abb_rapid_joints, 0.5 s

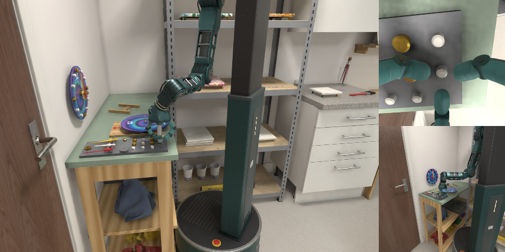R joints -93 10 84 -40 -93 -92, 130 361 883, 0 0 -100, -100 -5 0, 29, tips 0 -23 137, 20 11 136, -20 12 136. Torso joints 826. Base. Camera -448 1109 1330, 47 -80 -38, -86 -50 0
MoveAbsJ [-93.3,10.1,83.7,-40.0,-93.1,-92.2], vmax, fine, tool0;
g_MoveTo 29.4;
Set_thumb [0.0,-23.2,136.8];
Set_index [19.6,11.3,136.0];
Set_middle [-20.0,11.6,135.9];
Set_torso [826.2];
Set_base [0.0,0.0,0.0];

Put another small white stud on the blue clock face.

MoveAbsJ [-93.4,10.3,80.3,-39.9,-90.7,-90.1], vmax, fine, tool0;
g_MoveTo 11.5;
Set_thumb [0.0,-13.7,136.8];
Set_index [11.4,6.5,137.0];
Set_middle [-11.8,6.7,136.9];
Set_base [0.1,0.0,0.0];
